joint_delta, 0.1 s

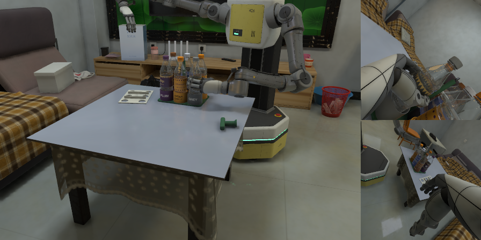R joints 16 101 -9 69 135 -96 -79, 434 -688 806, -3 0 -100, 39 92 -1, 99, tips 9 -7 133, 25 109 135, 6 109 135, -12 109 131. L joints 22 29 -27 100 105 -30 26, 620 17 628, -18 -98 2, -98 18 -2, 54, tips 12 -13 134, 25 -84 136, 7 -84 135, -10 -85 131. Torso joints 424. Base. Camera 1716 892 1022, -68 -61 -40, -66 75 0

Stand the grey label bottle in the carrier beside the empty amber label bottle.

R500500500500500500500501t500500500i500500500m500500500r500500500 L500499500498501499498485t496483498i499508499m500505499r500502500 B500500500
